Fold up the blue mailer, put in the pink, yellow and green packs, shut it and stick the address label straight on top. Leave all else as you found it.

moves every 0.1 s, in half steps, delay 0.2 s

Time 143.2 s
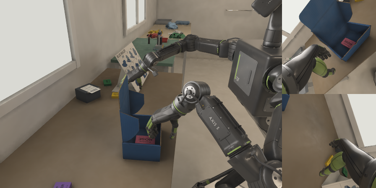C526 R481628538489595528404497471096t515488623i521606624m504606625r487607621l472605602e574568565 L519614402503600499591497459044t515483624i521424626m504424625r488422622l473421609e578599335

R430506580497536496500e442506442
R446500559498526498500e449510447
R478502524500512500500
hold
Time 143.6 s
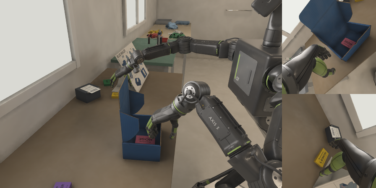C526 R464629557501597525400501500096t515488623i521606624m504606625r487607621l472605602e563569554 L519614402503600499591497459044t515483624i521424626m504424625r488422622l473421609e578599335

hold
hold
hold
hold
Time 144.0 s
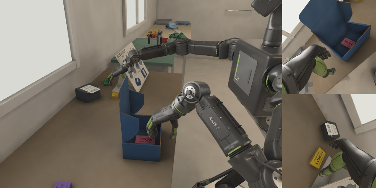C526 R464629557500597526400500501096t515488623i521606624m504606625r487607621l472605602e562569554 L520614402503600499591497459044t515483624i521424626m504424625r488422622l473421609e579599335

R502498498
R502496498
R502496498
hold
hold
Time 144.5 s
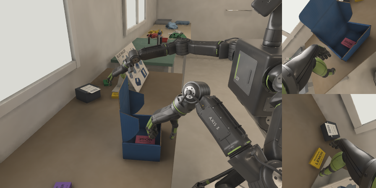C526 R463629557500597526400500501096t515488623i521606624m504606625r487607621l472605602e562569554 L519615402503600499591497459044t515483624i521424626m504424625r488422622l473421609e579599335

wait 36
R499524504500502500500
R496550509
R492562510500502500500
R492558512
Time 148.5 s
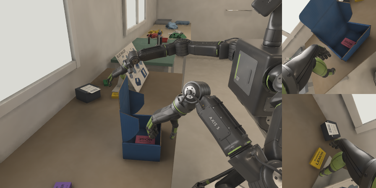C526 R463635558501597526400500502096t515488623i521606624m504606625r487607621l472605602e561572552 L520614402503600499591497459044t515483624i521424626m504424625r488422622l473421609e579599335

R497546507500502502500
R501534506
R503528506
R503526504500500500500
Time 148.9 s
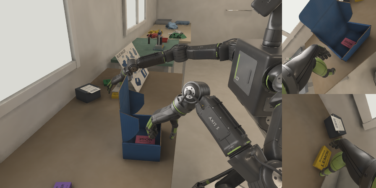C526 R461646560501597526400500503096t515488623i521606624m504606625r487607621l472605602e559579547 L519615402503600499591497459044t515483624i521424626m504424625r488422622l473421609e578599335

R502522502
R502514500
hold
hold
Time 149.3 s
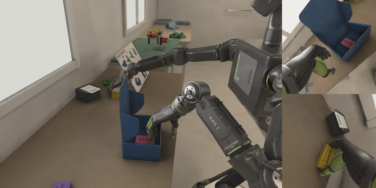C526 R461651561501597526400500503096t515488623i521606624m504606625r487607621l472605602e558582544 L519615402503600499591497459044t515483624i521424626m504424625r488422622l473421609e579599335

R504496499
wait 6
R504498499t500510501i500492502m500493500r500493500l500496502
R504500499i500489501m500487500r500487500l500491505
Rt500509501i500491501m500487500r500487500
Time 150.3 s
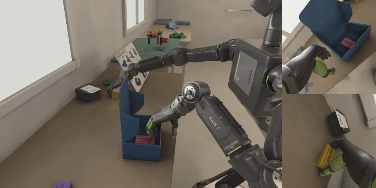C526 R461651561501597526400500503096t515491623i521604624m504605625r487605621l472603603e558582544 L519615402503600499591497459044t515483624i521424626m504424625r488422622l473421609e579599335

R504500499i500492501m500499501r500494500l500494503
R504492499t499505501i500496501m501500500r500498501l500495502
R506478499t499511501i500494501m501498500
R503454495t499517502i500493501m500496500r501497501
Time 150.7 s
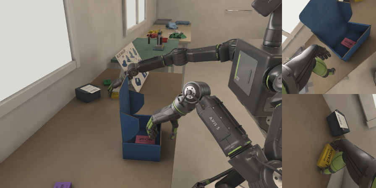C526 R461651561500597526400500503087t516495624i521597625m504598626r487596621l472594607e558582544 L519615402503600499591497459044t515483624i521424626m504424625r488422622l473421609e579599335

R502436491t500520501i500491501m500495500r501498500e506462519
R502424487t500518501e501456518
R504424487
R502452491i500490501r500497500
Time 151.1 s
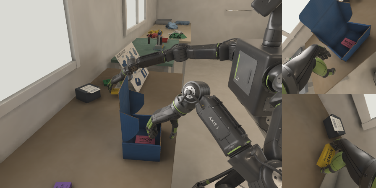C526 R461639560500597526400500503084t515498624i521597625m504597625r488597621l472592608e559574549 L519614402503600499591497459044t515483624i521424626m504424625r488422622l473421609e579599335

R502482498m500495500
hold
hold
R530494464500492500500
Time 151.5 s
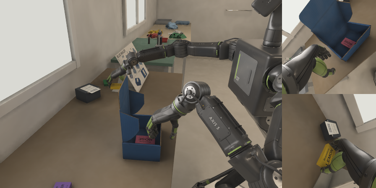C526 R461633559501597526400500503084t516498624i521596625m504597625r487597621l472592608e560572550 L519615402503600499591497459044t515483624i521424626m504424625r488422622l473421609e578599335

R558490430500486500500e544498551
R573486413500482500500
R576484408500480500500
R578484404500480500500
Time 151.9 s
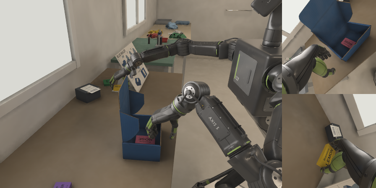C526 R472631544498596526400499493084t516498624i521596625m504597625r487597621l472592608e567571559 L520614402503600499591497459044t515483624i521424626m504424625r488422622l473421609e579599335

R579486400498480498500
R579488400498478498500
R581488399500478498500
R579486402500480498500e505494505
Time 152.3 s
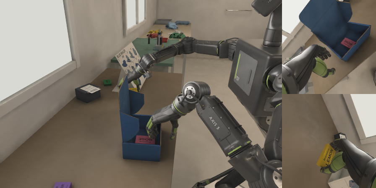C526 R486629526494597525402499479084t516498624i521596625m504597625r487597621l472592608e574570565 L519615402503600499591497459044t515483624i521424626m504424625r488422622l473421609e578599335

R579486402500480498500e493492495
R578486404500480498500e488494492
R579488402500478498500
R575486402500478500500
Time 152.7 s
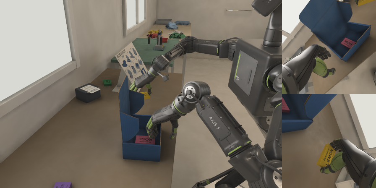C526 R503627505491597524406500465084t516498624i521596625m504597625r487597621l472592608e573569564 L520615402503600499591497459044t515483624i521424626m504424625r488422622l473421609e578599335

R572488399500476500500
R562490397500474498500
R551490391498472498500e449504445
R535490383498468498500t501516501i499491501r500496501e443498433
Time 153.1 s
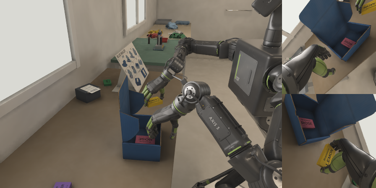C526 R517624483486596523414500449084t516498624i521596625m504597625r487597621l472592608e566570558 L520614402503600499591497459044t515483624i521424626m504424625r488422622l473421609e578599335

R518494383500464500500e443500427
R506498391500464500500e452504428
R498496401498466500500e460502430
R477500419498474500500r500498500e468498439
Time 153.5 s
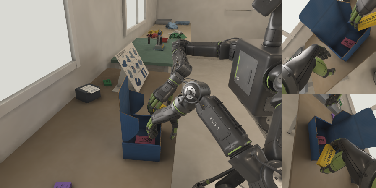C526 R521624455481597518432500426084t517498624i521596625m504597625r487596622l472592608e554571542 L519615402503600499591497459044t515483624i521424626m504424625r488422622l473421609e579599335

R452506438498484500500
R433518458498490500500
R426532475
R437552488t499516501i500491501r501497500
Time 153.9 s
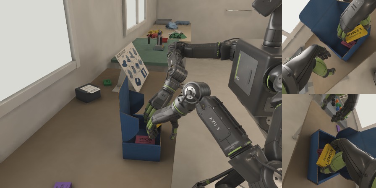C526 R510627442480597515441500419084t517498624i521596625m504597625r487596622l472592608e549571530 L519615401503600499591497459044t515483624i521424626m504424625r488422622l473421609e578599335

R459572498
R478572502
R491558506e505532493
R497538505e503520493
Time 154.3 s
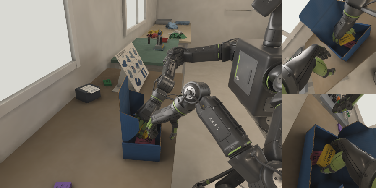C526 R502639440480597515441500419084t516498624i521596625m504597625r487596621l472592608e548579525 L519615402503600499591497459044t515483624i521424626m504424625r488422622l473421609e578599335

R500528502e503516495
R502518502t498516501e501510496
hold
R501500504
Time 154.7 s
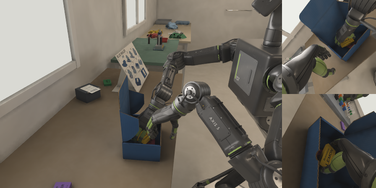C526 R501646440479597515441500419084t516498624i521596625m504597625r487596621l472592608e549582524 L519615402503600499591497459044t515483624i521424626m504424625r488422622l473421609e579599335

hold
Ri500492501 Lt500501500i500498499m500498500r500499500l500499500
Rt500507501i500496501m500498500r500499500 L490472502t500513500i500487499m500487500r500487500l500487499
Rt500499500i500501500m500501500r500501500 L470430504t500524500i500475500m500475500r500475500l499478495
Rt500498500i500502500m500502500r500502500l500502499 L458402504t500523499i500475499m501476500r500475500l499479493
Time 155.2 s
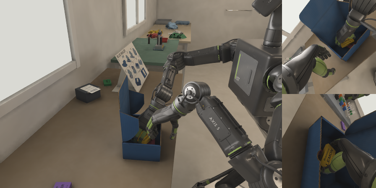C526 R501646440479597515441500419085t515497624i521597625m504597625r487597621l472592608e549582524 L518611401503600499591497459060t515491625i521415625m503415625r488414622l472412609e577598336

Rt500496500i500504500m500504500r500504500l500504498 L456398504t500517498m501483500r500484499
R502490502t500491499i500509499m500509500r500507500l500512494 L456398504i500494499m500493500
R502472502l500512494 L456398504
R506450501t500496499i500503499m500504500r500505500l500507496 L458396504e452420523
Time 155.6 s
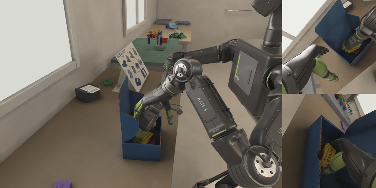C526 R501646441479597515441500419096t515491624i521603625m504602625r487601621l472598605e549582524 L509592402503600499591497459096t515512623i521394624m504394625r488394622l471396602e563588343

R510432500r500503500 L458398504e462404515
R516422501i500499500 L458398502e467406520
R521418502l500498501 L456398502
R538432509 L456398504
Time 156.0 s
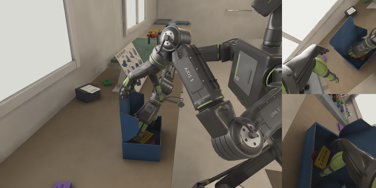C526 R503633440479597515441500419096t515487623i521606624m504606625r487607621l472605602e548575526 L499570402503600499591497459096t515513623i521396625m504394625r488393621l471396602e554570347

R560448515 L456396506e481410538
R577470520 L470424504
R583478521 L490464500
R580480538502500500500e516484542 L500494500
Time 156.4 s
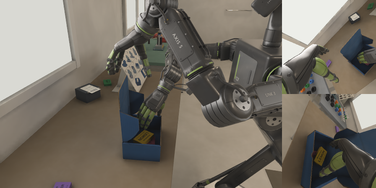C526 R514622443479597514441499419096t515487623i521606624m504606625r487607621l472603603e549570532 L489550403503600499591497459096t515513623i521396625m504394625r488393621l471396602e550552355

R573474564
R566470581
R565470587
R549478566
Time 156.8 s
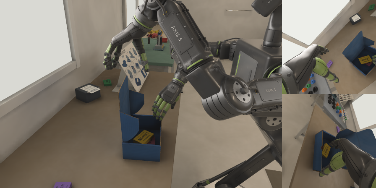C526 R530617455478596515441499419096t515487623i521606624m504606625r487607621l472603603e555567544 L489550402503600499591497459096t515513623i521396625m504394625r488393621l471396602e550552356

R522490528
hold
hold
hold
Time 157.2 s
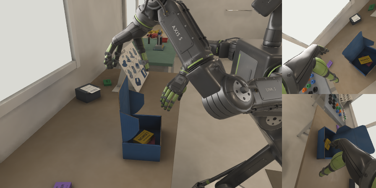C526 R536614463479597515441500419096t515487623i521606624m504606625r487607621l472603603e561565552 L489549403503600499591497459096t515513623i521396625m504394625r488393621l471396602e550552356

R502498502
L505496503
L505496503
hold
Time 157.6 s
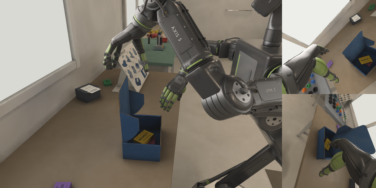C526 R536614463479597515441500419096t515487623i521606624m504606625r487607621l472603603e561565552 L489550403503600499591497459096t515513623i521396625m504394625r488393621l471396602e550552356

L502498502
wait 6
B501499499
B505496493
B512490484
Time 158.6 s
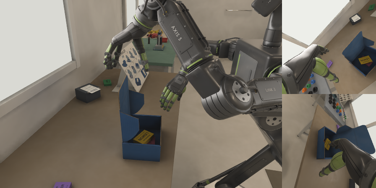C526 R536614463479597515441500419096t515487623i521606624m504606625r487607621l472603603e561565552 L489549403503600499591497459096t515513623i521396625m504394625r488393621l471396602e549552356

B519484474
B526478465
B532472457
B537467450
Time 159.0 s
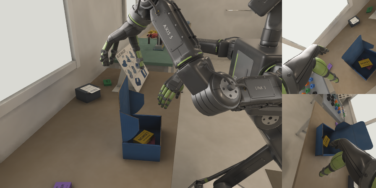C526 R532614473480596517437500423096t515487623i521606624m504606625r487607621l472603603e561565564 L482549415503600499589497454096t515513623i521396625m504394625r488393621l471396602e536552369

B540463444
B544459437
B547456433
B550453430
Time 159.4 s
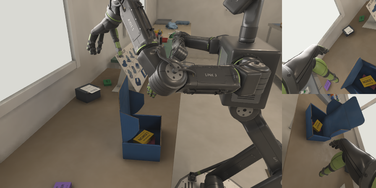C526 R521615505483597520425500433096t515487623i521606624m504606625r487607621l472603603e565565591 L462550456503600499580497441096t515513623i521396625m504394625r488393621l471396602e508552403

B551453429
B551453428
B551452428
B548454431
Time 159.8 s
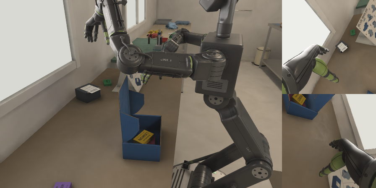C526 R516615548487597522413500451096t515487623i521606624m504606625r487607621l472603603e577565623 L448550513502600498566497425096t515513623i521396625m504394625r488393621l471396602e481552452

B546457435
B543460439
B540463444
R502498498 B535468450
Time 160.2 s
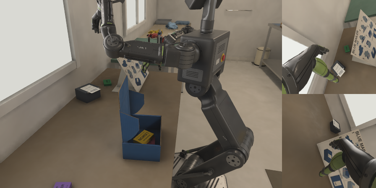C526 R520615591492597524405500469096t515487623i521606624m504606625r487607621l472603603e594565651 L446549570502600498549497413096t515513623i521396625m504394625r488393621l471396602e466552502

B530474458
B524480467
B518485477
B511491486
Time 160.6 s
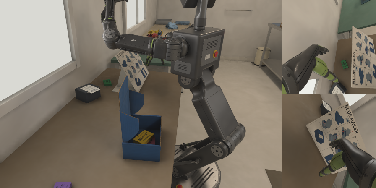C526 R528615619496597525401500483096t515487623i521606624m504606625r487607621l472603603e608565666 L452549610501600497536497407096t515513623i521396625m504394625r488393621l471396602e461552536

hold
hold
hold
hold
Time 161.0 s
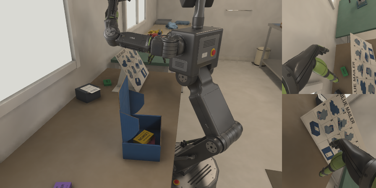C526 R530614626496597526401500487096t515487623i521606624m504606625r487607621l472603603e611565669 L454549619501600497533497406096t515513623i521396625m504394625r488393621l471396602e461552542

hold
hold
hold
hold
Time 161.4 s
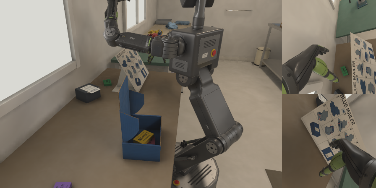C526 R530614626497597526401500487096t515487623i521606624m504606625r487607621l472603603e611565669 L453549618501600497533497406096t515513623i521396625m504394625r488393621l471396602e461552542

hold
hold
hold
hold
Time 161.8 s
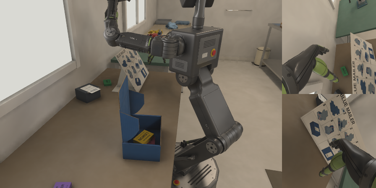C526 R530614626497597526401500487096t515487623i521606624m504606625r487607621l472603603e611565669 L454549618501600497533497406096t515513623i521396625m504394625r488393621l471396602e461552542

hold
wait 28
L470536493508504488500
L441572487516508475500
L426594484517510470500
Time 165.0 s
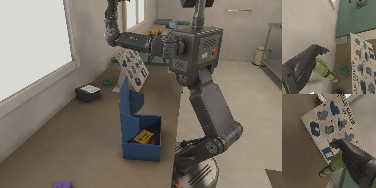C526 R530614626497597526401500487096t515487623i521606624m504606625r487607621l472603603e611565669 L453550619502600498533498405096t515513623i521396625m504394625r488393621l471396602e460555541

L430594485517510472500
L447598488514506477500
L464604491509504484500
L479606496506504491500
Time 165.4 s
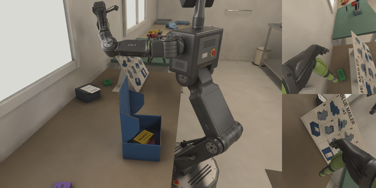C526 R529615626497597526401500487096t515487623i521606624m504606625r487607621l472603603e611565669 L439570616523597509526503404096t515513623i521396625m504394625r488393621l471396602e458571532

L487608498505502493500
L494610499
L500608498e510548478
L502612500
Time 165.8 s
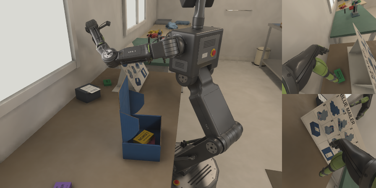C526 R530614626497597526401500487096t515487623i521606624m504606625r487607621l472603603e611565669 L434594615531594513525505403096t515513623i521396625m504394625r488393621l471396602e460584527

L504608499
L504610501
L502604502
L502564500
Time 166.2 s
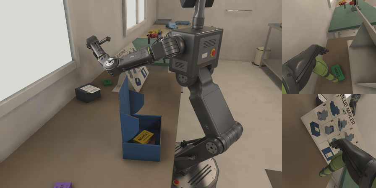C526 R530614626497597526401500487096t515487623i521606624m504606625r487607621l472603603e611565669 L434618615531594513525505403096t515513623i521396625m504394625r488393621l472396602e463594524

L502520500
hold
L504496499
hold
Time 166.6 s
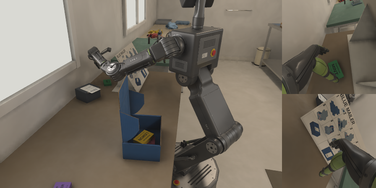C526 R530614626497597526401500487096t515487623i521606624m504606625r487607621l472603603e611565669 L434630615531594513525505403096t515513623i521396625m504394625r488393621l472396602e465598524

hold
hold
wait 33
L504522497
L506546497498502502500
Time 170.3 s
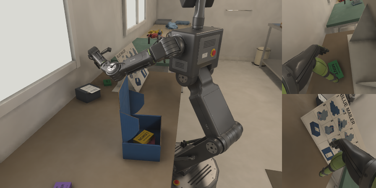C526 R530614626497597526401500487096t515487623i521606624m504606625r487607621l472603603e611565669 L434630615530594513525505403096t515513623i521396625m504394625r488393621l472396602e465598524

L507556497
L508552499498500502500
L506546497
L504536499
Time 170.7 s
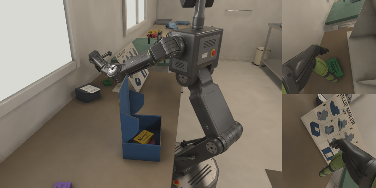C526 R530614626497597526401500487096t515487623i521606624m504606625r487607621l472603603e611565669 L435640615530595512524505403096t515513623i521396625m504394625r488393621l471396602e467602523

L502532500
L502532500
L502526500
L502518500
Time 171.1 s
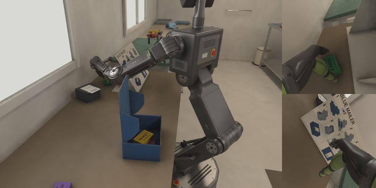C526 R530614626497597526401500487096t515487623i521606624m504606625r487607621l472603603e611565669 L435649615529595511524504403096t515513623i521396625m504394625r488393621l471396602e469605524

hold
hold
hold
hold
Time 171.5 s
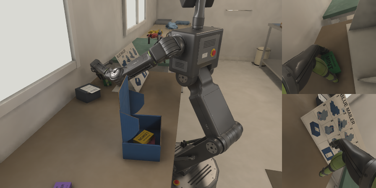C526 R530614626497597526401500487096t515487623i521606624m504606625r487607621l472603603e611565669 L435652615529595511524504403096t515513623i521396625m504394625r488393621l472396602e469605525

L502498500
L500498500
hold
hold
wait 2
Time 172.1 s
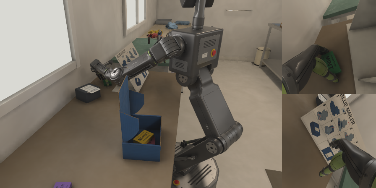C526 R530614626497597526401500487096t515487623i521606624m504606625r487607621l472603603e611565669 L435652615529595511524504403096t515513623i521396625m504394625r488393621l471396602e469605525

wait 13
L502498500t500495502i500504501m500505500r500505500l501503502
L502500500t500488502i500512501m500512500r500512500l501509505
Lt500488501m500512500r500512500
Lt500494501i500502499m500499500r500504500l500503502
Lt500492503i500496500m500497500r500499500
Lt500487503i499499501m500499500r500498500
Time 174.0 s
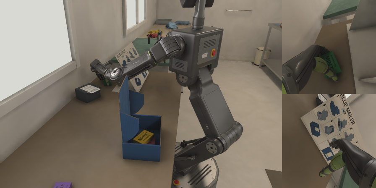C526 R530614626497597526401500487096t515487623i521606624m504606625r487607621l472603603e611565669 L435652615529595511524504403090t515509623i521403625m504403625r488403621l472403606e469605525

Lt499487502i499506502m500503500r500502500
Lt499490501i499509502r500504501
L502488500t499489501i500510502m500505500l499500500
L502474498
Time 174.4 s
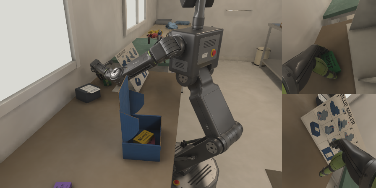C526 R530614626497597526401500487096t515487623i521606624m504606625r487607621l472603603e611565669 L435653615529595511524504403086t515503625i521401626m504401625r488402621l473404607e469605525

L502448498t500488501
L502426498r500502500l500499500e482472489
L502416498e480466492
L504424499
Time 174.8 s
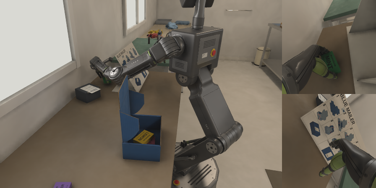C526 R530615626497597526401500487096t515487623i521606624m504606625r487607621l472603603e611565669 L435641615529595511524504403085t515503625i521402626m504403625r488403622l472405607e467602523

L504452499
L502482500
hold
hold
